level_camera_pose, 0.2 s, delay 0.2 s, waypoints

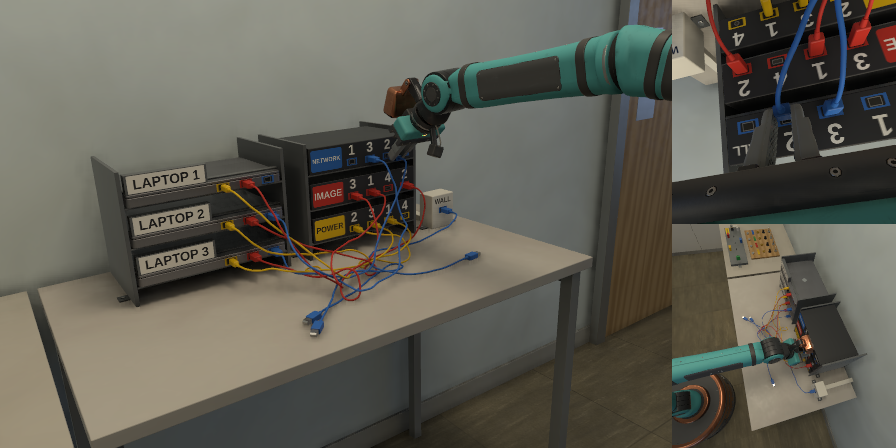R 132 245 1321, -39 66 63, -85 0 -53, 16. Camera 471, -1 30 96, 100 5 0
R533561580461566563415500447016

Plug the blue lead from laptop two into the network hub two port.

R530561585461566564415500447000
